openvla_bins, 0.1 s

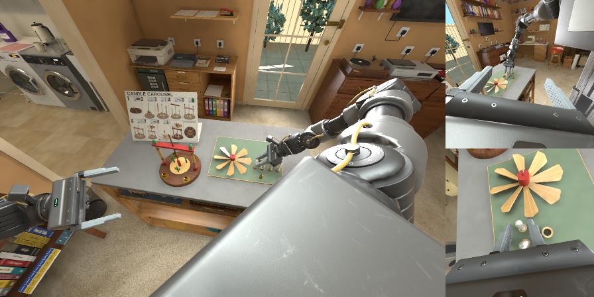R 188 68 839, -64 43 64, 16 -75 65, 33. L -281 113 412, 95 -19 25, 28 89 -37, 110. Base. Head -39 50. Camera 757, 0 -64 -76

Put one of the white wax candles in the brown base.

126 129 130 128 128 128 76 128 128 128 128 128 128 255 128 128 128 128 128
